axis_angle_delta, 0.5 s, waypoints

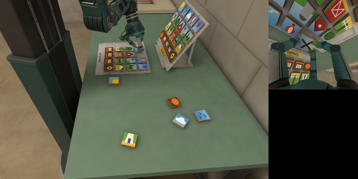R 177 352 895, 8 31 -95, -52 82 22, 42, tips 0 -52 154, 15 9 152, -16 9 152. Base. Camera 338 -499 1378, -14 71 -69, 98 21 1

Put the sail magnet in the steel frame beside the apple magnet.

position: -6.0 5.9 -1.2; rotation: -0.27 -0.09 0.96 52.2; gripper: 2.7; thumb: 0.0 0.5 0.0; index: -0.1 -0.1 0.0; middle: 0.1 -0.1 0.0
